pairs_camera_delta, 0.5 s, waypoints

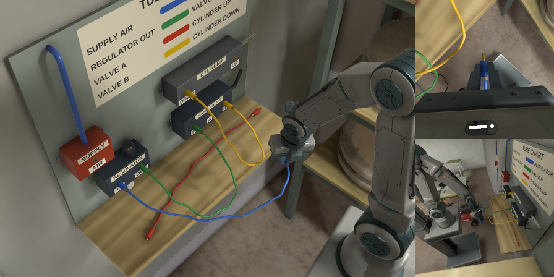R 219 58 1335, -1 46 89, 99 -14 9, 14. Base. Camera 1179, -1 -66 -75

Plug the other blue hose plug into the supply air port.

position x=-126 y=+38 z=-139 rotation rx=+0.4 ry=-9.3 rz=-10.1 grip=-6 | base forward=+0 left=+0 turn_left=+0.0
